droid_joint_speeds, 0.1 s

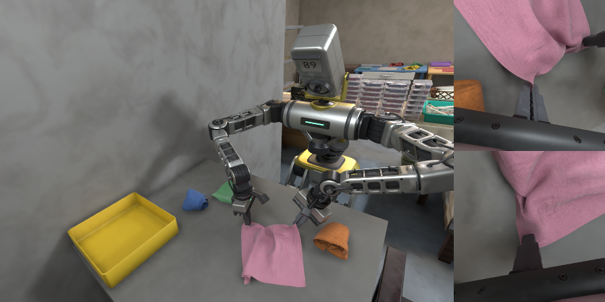R joints 85 25 -99 87 90 -75 -48, 470 -72 14, -2 9 -100, 94 33 1, 0. L joints 96 46 -112 119 85 -49 60, 389 88 41, 11 -38 -92, -25 -90 35, 2. Torso joints 332. Base. Camera 943 330 637, -63 -63 -45, -68 73 -8

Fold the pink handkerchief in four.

[-0.01, 0.10, 0.02, -0.06, 0.03, -0.04, -0.25, 1.00, 0.00, 0.00, 0.00, 0.00, 0.00, 0.00, 0.00, 0.97, 0.000, 0.000, 0.000, 0.00]
